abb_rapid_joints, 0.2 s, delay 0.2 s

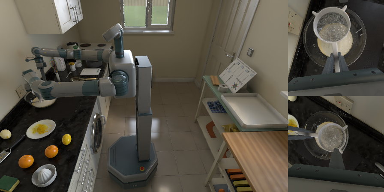R joints 80 34 -61 66 -98 103 12, 748 -292 187, 0 18 -98, 30 -94 -17, 0. L joints 88 0 -91 56 -86 73 -18, 743 -115 119, 8 -25 -96, -95 -30 0, 19. Torso joints 795. Base. Camera 71 1130 950, -14 -80 -58, -99 16 2
T_ROB_R: MoveAbsJ [80.2,34.1,-61.0,65.9,-98.4,102.6,12.2], vmax, fine, tool0;
T_ROB_R: g_MoveTo 0.0;
T_ROB_L: MoveAbsJ [88.2,0.4,-91.4,55.8,-86.2,73.0,-18.1], vmax, fine, tool0;
T_ROB_L: g_MoveTo 18.5;
Set_torso [795.4];
Set_base [0.0,0.0,0.0];

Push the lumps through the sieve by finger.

T_ROB_R: MoveAbsJ [81.9,21.5,-65.7,42.7,-100.5,103.3,3.0], vmax, fine, tool0;
T_ROB_L: MoveAbsJ [87.9,0.0,-91.7,55.4,-86.5,72.8,-18.0], vmax, fine, tool0;
T_ROB_L: g_MoveTo 9.0;
Set_base [-0.1,-0.1,0.0];
